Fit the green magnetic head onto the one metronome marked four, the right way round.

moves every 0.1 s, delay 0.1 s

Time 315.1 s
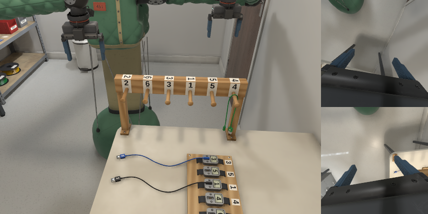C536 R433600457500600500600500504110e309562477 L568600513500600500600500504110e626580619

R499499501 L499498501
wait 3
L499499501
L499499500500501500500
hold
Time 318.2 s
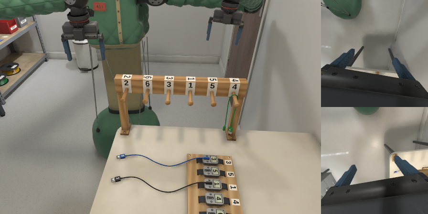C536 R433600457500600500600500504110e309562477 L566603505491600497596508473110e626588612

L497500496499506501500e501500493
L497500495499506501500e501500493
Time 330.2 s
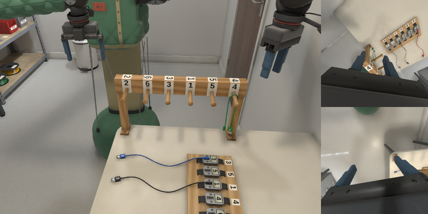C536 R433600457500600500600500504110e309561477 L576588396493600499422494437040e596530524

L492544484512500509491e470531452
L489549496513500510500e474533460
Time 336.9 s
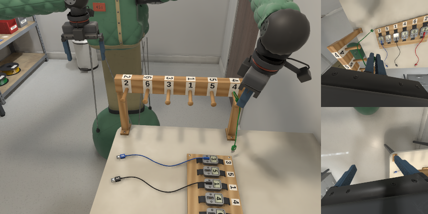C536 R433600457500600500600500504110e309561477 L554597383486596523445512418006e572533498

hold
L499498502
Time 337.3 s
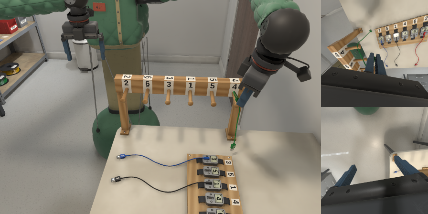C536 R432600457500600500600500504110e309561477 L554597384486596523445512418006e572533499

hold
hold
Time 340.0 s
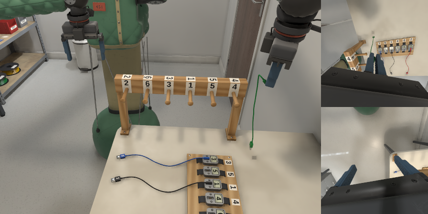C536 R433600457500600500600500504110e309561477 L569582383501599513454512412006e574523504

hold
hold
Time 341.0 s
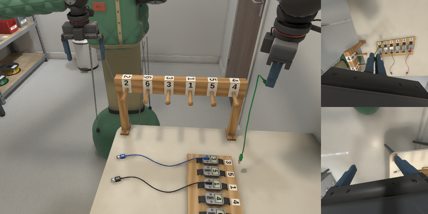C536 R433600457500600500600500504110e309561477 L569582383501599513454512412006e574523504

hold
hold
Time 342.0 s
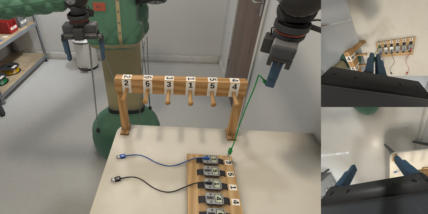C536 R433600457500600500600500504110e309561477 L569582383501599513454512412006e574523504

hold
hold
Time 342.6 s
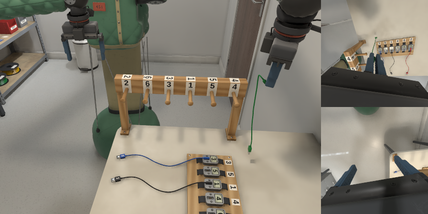C536 R433600457500600500600500504110e309561477 L569582383501599513454512412006e574523504

hold
hold
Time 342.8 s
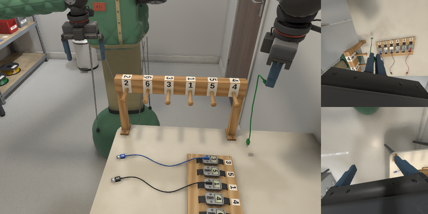C536 R433600457500600500600500504110e309561477 L569582383501599513454512412006e574523504

hold
hold
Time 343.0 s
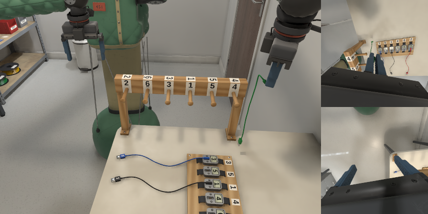C536 R433600457500600500600500504110e309561477 L569582383501599513454512412006e574523504

hold
hold
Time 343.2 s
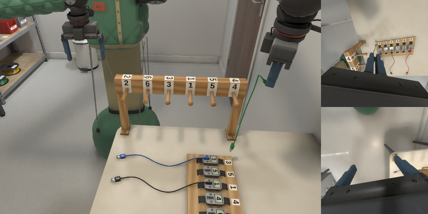C536 R433600457500600500600500504110e309561477 L569582383501599513454512412006e574523504

hold
hold
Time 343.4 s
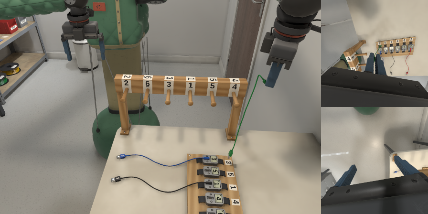C536 R433600457500600500600500504110e309561477 L569582383501599513454512412006e574523504

hold
hold
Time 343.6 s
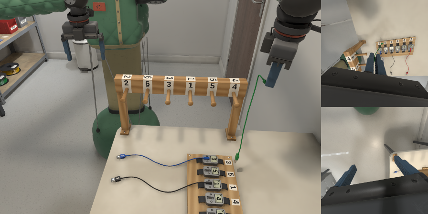C536 R433600457500600500600500504110e309561477 L569582383501599513454512412006e574523504

hold
hold
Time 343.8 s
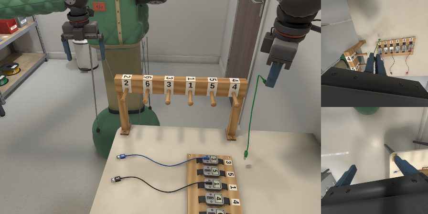C536 R433600457500600500600500504110e309561477 L569582383501599513454512412006e574523504

hold
hold
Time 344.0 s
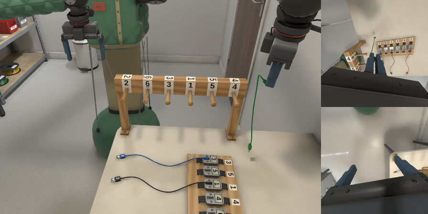C536 R433600457500600500600500504110e309561477 L569582383501599513454512412006e574523504

hold
hold
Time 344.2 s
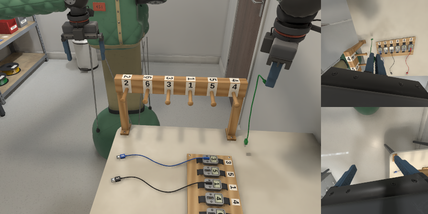C536 R433600457500600500600500504110e309561477 L569582383501599513454512412006e574523504

hold
hold
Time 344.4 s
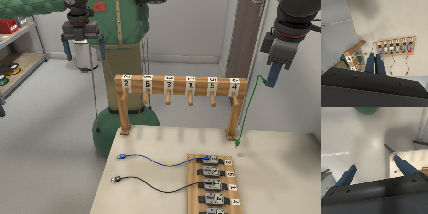C536 R433600457500600500600500504110e309561477 L569582383501599513454512412006e574523504

L493497500499499499500
L484497497498498497500
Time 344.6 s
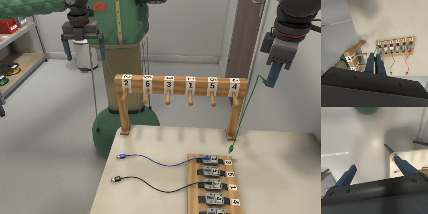C536 R433600457500600500600500504110e309561477 L568582382501599513455512412006e574523504

L472495492497497494500e481509481
L462494487496496491500e474506478
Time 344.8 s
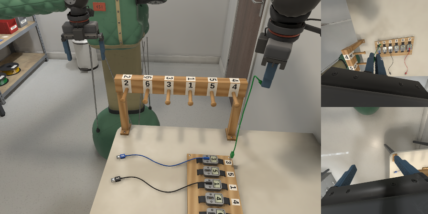C536 R433600457500600500600500504110e309561477 L563581380505599511457512410006e572523502

L455495485495495490500e467499476
L451493484494495490500e463495476
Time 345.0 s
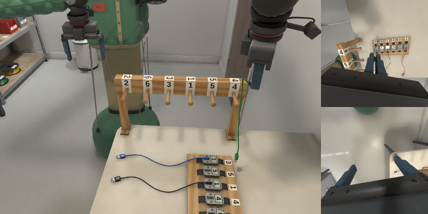C536 R432600457500600500600500504110e309561477 L554580377512599508462512408006e567521500

L450493485494495490500e459496475
L450494485494495489500e459503473
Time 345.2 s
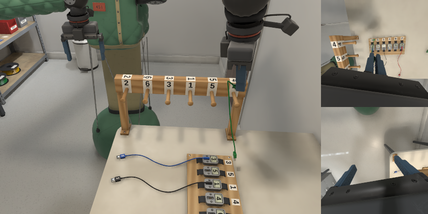C536 R432600457500600500600500504110e309561477 L543579373519598504466510407006e561518496

L450495484494494489500e459512471
L450497484494494489500e454510471
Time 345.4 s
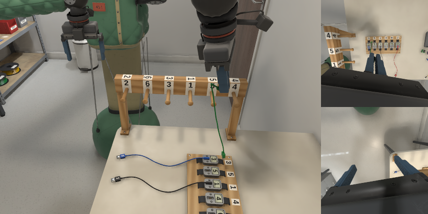C536 R432600457500600500600500504110e309561477 L533578370527596501471509405006e554519492

L451498484494495489500e448506472
L451498484494495489500e444506473
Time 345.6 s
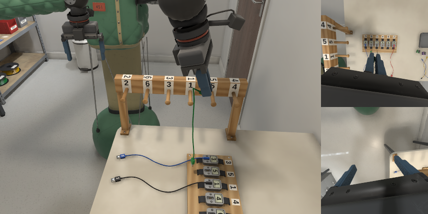C536 R433600457500600500600500504110e310561477 L522579366535594498475507403006e545518488

L450499485494495490500e441509473
L449500485494495490500e437513473
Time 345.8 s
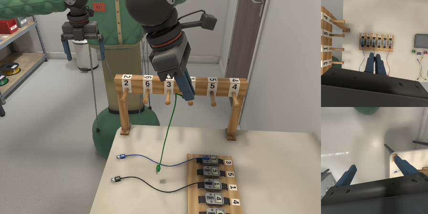C536 R432600457500600500600500504110e310561477 L511579362542591496479505402006e535517484

L452501485494495489500e435518474
L452503485494495489500e432523474
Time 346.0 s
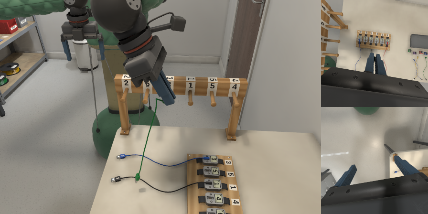C536 R432600457500600500600500504110e309561477 L501579358549587494484502401006e523518480

L456510485494495489500e436534476
L461520486494495490500e441545476
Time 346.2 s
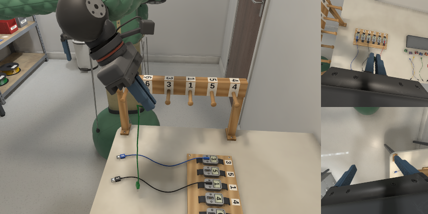C536 R432600457500600500600500504110e310561477 L491581355556582492488499401006e512522476

L477534490495496492500e456546480
L495543494496497494500e472543485
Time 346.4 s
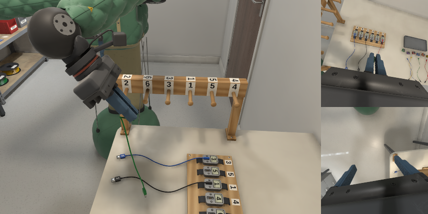C536 R432600457500600500600500504110e310561477 L485588352562578492491496400006e504529473

L510548498e491545487
R502498502 L518548502e504545489
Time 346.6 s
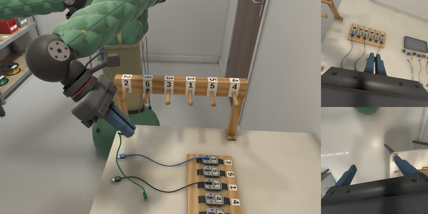C536 R432600457500600500600500504110e310561477 L486599351564576491492495400006e504535471

R502498501 L524547503
L526547503500500500500
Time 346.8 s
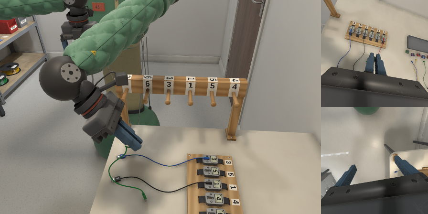C536 R432600457500600500600500504110e310561477 L491609351564576491492495400006e509541470

L529544503
L533541503
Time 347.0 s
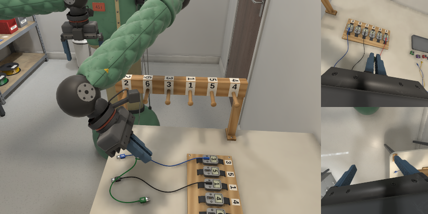C536 R432600457500600500600500504110e310561477 L496619351564576491492495400006e513546470

L538537503e514537498
R501499502 L541535503e516539499
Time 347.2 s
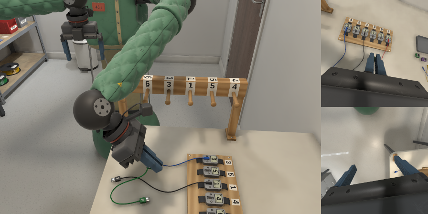C536 R432600457500600500600500504110e310561477 L504628352564576491492495400006e519551470

L543531504e515534500
L543529504e511528501
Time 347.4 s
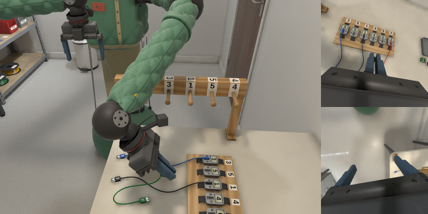C536 R432600457500600500600500504110e309561477 L513635352564576491492495400006e525556471

R500498501 L538523502
L534518501
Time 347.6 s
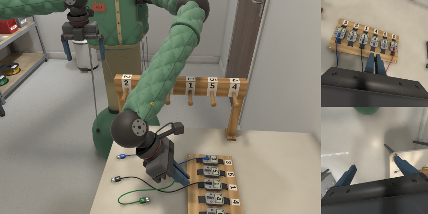C536 R432600457500600500600500504110e310561477 L522641352564576491492495400006e529558472

L530514501
L528511500
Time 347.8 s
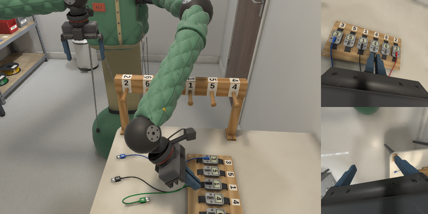C536 R432600457500600500600500504110e309561477 L528644352564576491492495400006e532561473

L523509500
L517505500
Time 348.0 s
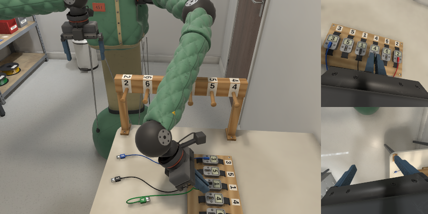C536 R432600457500600500600500504110e309561477 L534647352564576491492495400006e534563473

L509501501
hold
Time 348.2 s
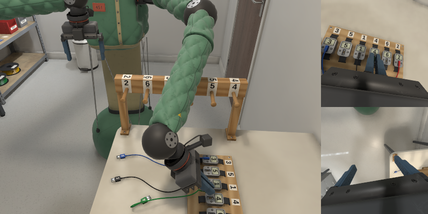C536 R432600457500600500600500504110e310561477 L536648352564576491492495400006e535564474

hold
hold
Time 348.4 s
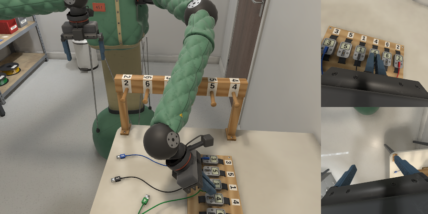C536 R432600457500600500600500504110e310561477 L536648352564576491492495400006e535564474

hold
L500499501
L501499501
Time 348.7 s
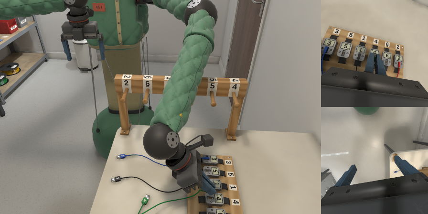C536 R432600457500600500600500504110e310561477 L536648352564576491492495400006e535564474

hold
hold
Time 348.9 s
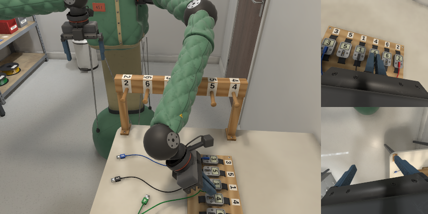C536 R432600457500600500600500504110e310561477 L536648352564576491492495400006e535564474

hold
L501501501e481513493
L501505500e482517494
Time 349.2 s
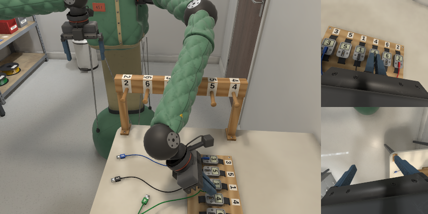C536 R432600457500600500600500504110e309561477 L537648352564576491492495400006e534564473

L501506500e482519494
L501507501
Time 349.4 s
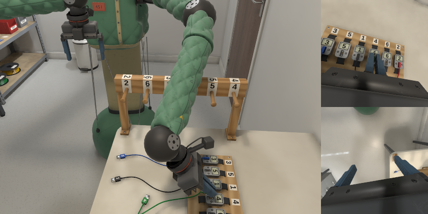C536 R432600457500600500600500504110e309561477 L537650351564576491492495400006e534565473

L501504501
L500504502
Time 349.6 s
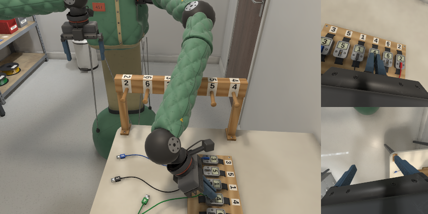C536 R432600457500600500600500504110e309561477 L537652351564576491492495400006e533566473

L500503502
L500502501
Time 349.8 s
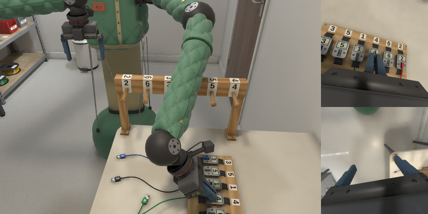C536 R432600457500600500600500504110e309561477 L537653351564576491492495400006e533566473

L499501501
R500499501
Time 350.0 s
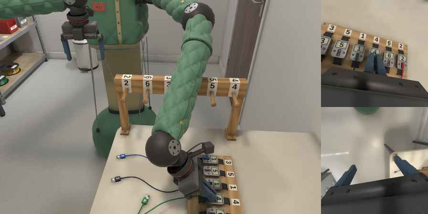C536 R432600457500600500600500504110e309561477 L537653351564576491492495400006e533567473

L499500502
L500500502
hold
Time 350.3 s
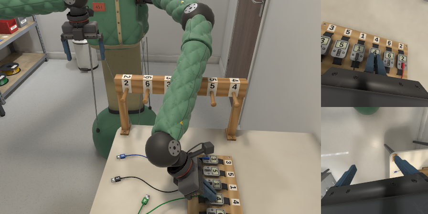C536 R432600457500600500600500504110e310561477 L537653351564576491492495400006e533567473

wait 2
L499499502
L499499502500500500510
hold
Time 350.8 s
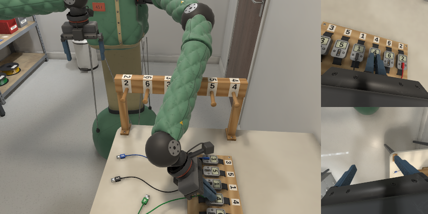C536 R432600457500600500600500504110e310561477 L537653351564576491492495400006e533567473

hold
hold
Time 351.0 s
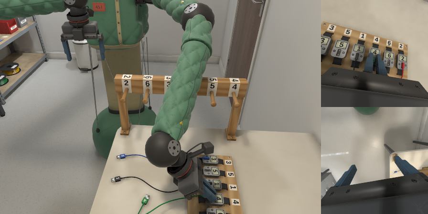C536 R432600457500600500600500504110e310561477 L537653351564576491492495400016e533567473

L499497502500500500503
L499493502
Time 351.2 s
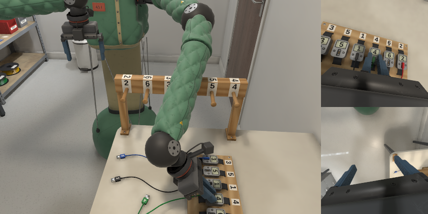C536 R432600457500600500600500504110e310561477 L537653351564576491492495400019e533567473

L499486502500500501506
L497478502
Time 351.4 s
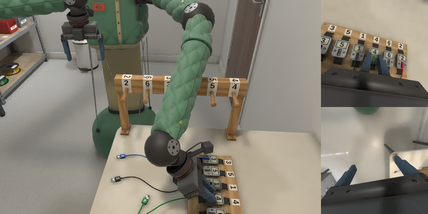C536 R432600457500600500600500504110e310561477 L537651351564576491492495400025e533566473

L492472502500500500512
L483467503
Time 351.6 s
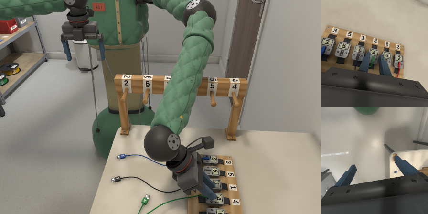C536 R432600457500600500600500504110e309561477 L535646351564576491492495400037e534562473

L476463503500500500510e479489494
L473462503
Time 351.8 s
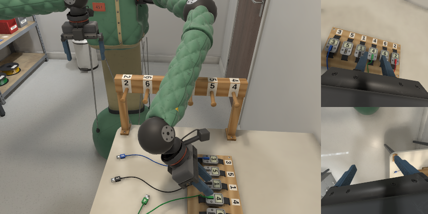C536 R432600457500600500600500504110e309561477 L530638352564577491492495400047e533557473

L476466504500500500503
L482475503
